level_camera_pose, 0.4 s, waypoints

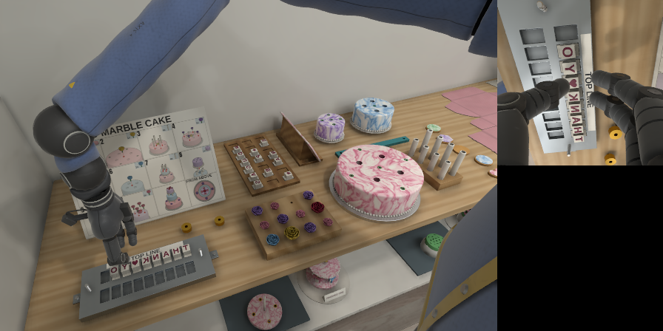R -327 629 454, -1 100 4, -19 -4 98, 26, tips 0 -25 177, 15 23 178, -15 24 178. Camera 1563, -2 64 77, 100 3 0
R418657363499600504481496598026t500500500i500500500m500500500

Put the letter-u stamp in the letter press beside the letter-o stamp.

R437657378502600501558498581026
